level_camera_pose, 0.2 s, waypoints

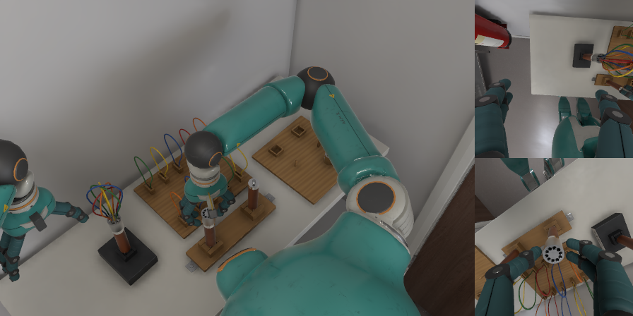R -67 982 586, -1 100 -1, -96 -1 -28, 38, tips 0 -28 146, 12 27 146, -12 27 147. L -338 803 421, -2 100 0, 70 1 72, 126, tips 0 75 145, 12 -74 147, -12 -74 147. Base. Camera 1155, 0 80 60, 100 0 0
R483746396499600499404499472038t500500500i500500500m500500500 L416701355498600500570501572126t500500500i500500500m500500500 B500500500

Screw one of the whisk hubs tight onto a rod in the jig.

R483746396499600499404499472032t500504500i500496500m500496500
